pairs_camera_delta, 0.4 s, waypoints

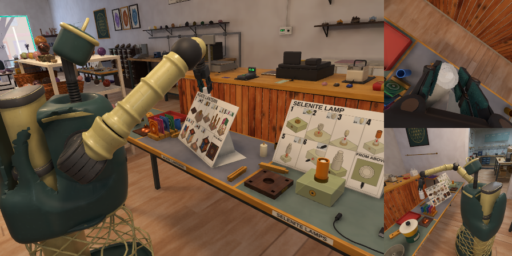R 84 -236 1546, 25 74 62, 87 11 -48, 39. Base. Camera 593, -7 -93 -35

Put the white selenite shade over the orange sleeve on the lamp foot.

position x=+107 y=+3 z=-113 rotation rx=+0.8 ry=+10.6 rz=+4.0 grip=-39 | base forward=+0 left=+0 turn_left=+0.0
